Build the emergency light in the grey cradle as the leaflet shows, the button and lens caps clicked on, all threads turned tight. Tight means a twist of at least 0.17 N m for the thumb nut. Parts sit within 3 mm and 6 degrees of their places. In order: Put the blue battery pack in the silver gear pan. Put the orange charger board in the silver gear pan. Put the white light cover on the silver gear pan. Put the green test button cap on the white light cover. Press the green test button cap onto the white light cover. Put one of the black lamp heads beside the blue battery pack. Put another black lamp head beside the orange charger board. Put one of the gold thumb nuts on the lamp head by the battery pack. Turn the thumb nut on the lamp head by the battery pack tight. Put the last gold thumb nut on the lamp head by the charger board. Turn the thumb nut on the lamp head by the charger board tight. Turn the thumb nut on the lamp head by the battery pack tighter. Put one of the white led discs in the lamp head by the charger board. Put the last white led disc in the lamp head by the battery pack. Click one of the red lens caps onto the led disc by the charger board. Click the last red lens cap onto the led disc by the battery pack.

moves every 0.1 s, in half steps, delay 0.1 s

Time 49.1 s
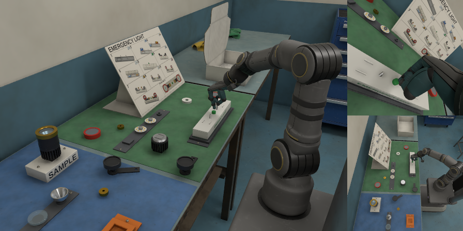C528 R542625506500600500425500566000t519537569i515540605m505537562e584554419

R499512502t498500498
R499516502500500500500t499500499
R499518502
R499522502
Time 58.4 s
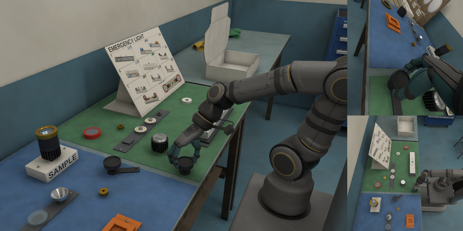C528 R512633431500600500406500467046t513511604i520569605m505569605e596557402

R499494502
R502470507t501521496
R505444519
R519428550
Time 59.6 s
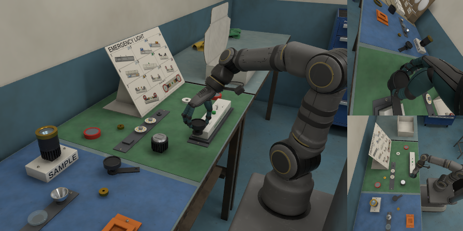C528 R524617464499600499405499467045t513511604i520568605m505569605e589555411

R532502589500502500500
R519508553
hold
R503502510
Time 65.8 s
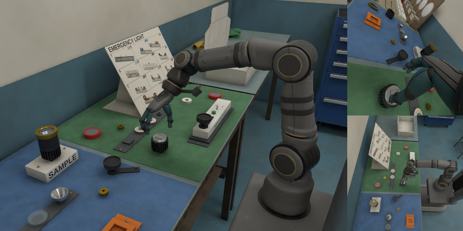C528 R489619453501600496412499453066t512500605i520578606m506578605e574556428

R369520414505484504500
R375520417505486504500
R395526430503488502500
R423530449503490502500
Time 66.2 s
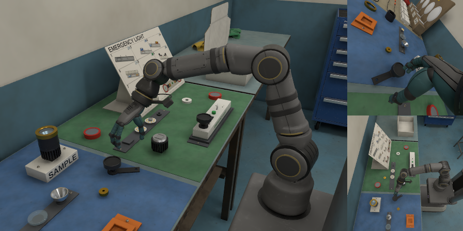C528 R469622439501600499416500445066t512500605i520578606m506578605e562560433

R454524471
hold
hold
hold
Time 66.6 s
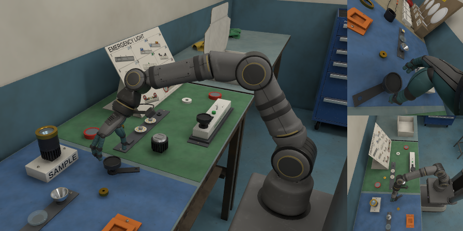C528 R459626432500600500419500442066t512500605i520578606m506578605e554564434

hold
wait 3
R502498504
hold
hold
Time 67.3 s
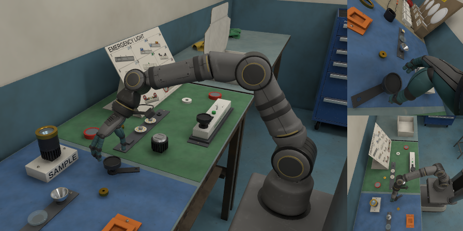C528 R459626432500600500419500442066t512500605i520578606m506578605e554564434

R502500501
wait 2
R501516496
R502532494498500499500
R502544494
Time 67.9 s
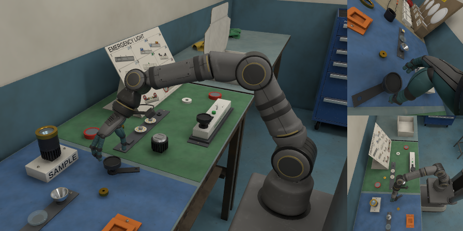C528 R459626432500600500419500442066t512500605i520578606m506578605e554564434

R502542497t500503500i500499500m500497500
R501530498t500508500i500493500m500492500
R500516500t500512500i500490500m500488500
Rt500512500i500490500m500488500
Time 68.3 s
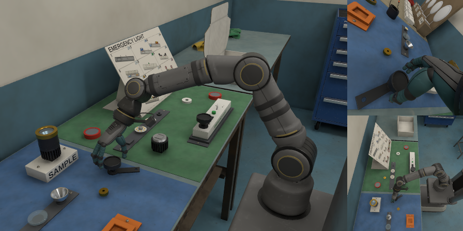C528 R459633431500600500419500442061t512502605i520576606m506576605e553565435

Rt500511500i500490500m500489500
Rt500502500i500501500m500499500
Rt501511499i499499499m499496498
Rt501519497i499495499m499492497
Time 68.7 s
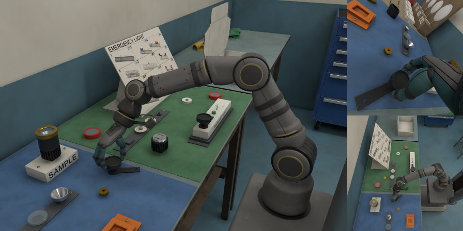C528 R459634431500600500419500442047t512508605i520567606m506568606e552565435

Rt501521497i499492499m500490497
Rt501521496i499490499m500487497
Ri499489499
R506482505500504500500
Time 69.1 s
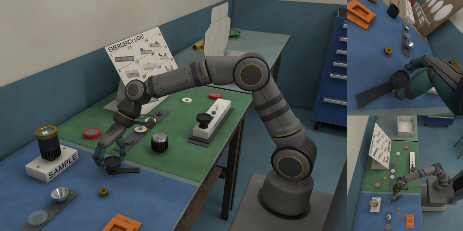C528 R459634431500600500419500442045t513511604i520568605m505569605e552565435

R517454514500510500500
R545436533500522500500
R581432556500540500500
R612442578500554500500
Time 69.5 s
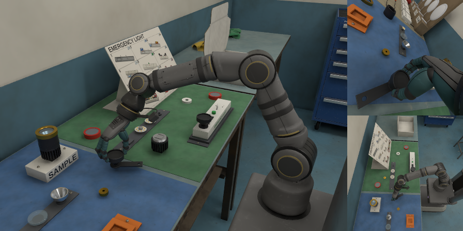C528 R463627434500600500415500447045t513510604i520568605m505568605e556563434

R629448589500564500500
R637452595500566500500
R638454593500568500500t500521497i499491499
R638454596498568499500
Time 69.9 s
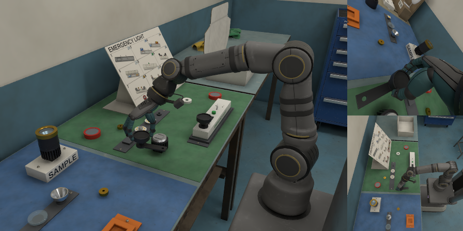C528 R482619447499600500402499478045t513510604i520567605m505568605e574555425

R637456598500570497500
R635460604500570497500
R631464608500572497500e545510436
R626468615501574498500
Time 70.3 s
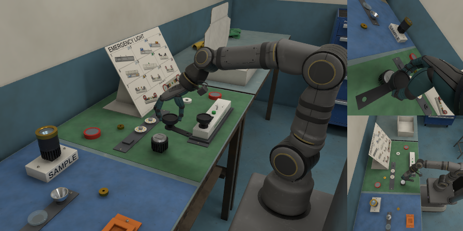C528 R503612463499600500401499516045t512510605i520567605m505568605e589554414

R622472619501576498500
R617476626501576498500
R612480632501578498500
R606486637501578498500
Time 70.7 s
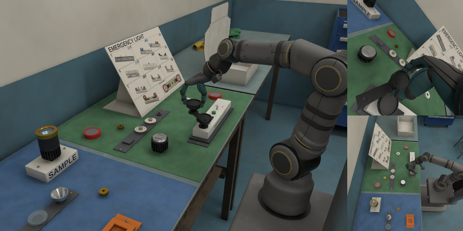C528 R522608481499600500416500554045t512510605i520567605m505568605e592556407

R601492643501580498500
R596496647501580498500
R593498650501582498500
R590504647501580498500
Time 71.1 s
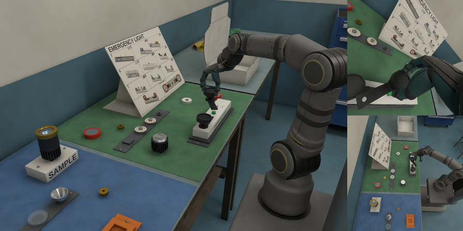C528 R538607503500600500446500584045t512510605i520567605m505568605e588555411

R587516645501578498500t500522496
R574536622501566498500
R552558586501546498500
R529562551503526500500
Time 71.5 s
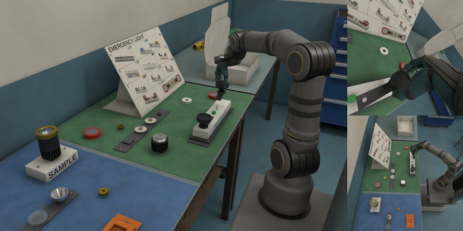C528 R551609525500600499483501599045t511510605i520567605m505568605e583555424

R513546523
hold
R500506503500502500500
hold
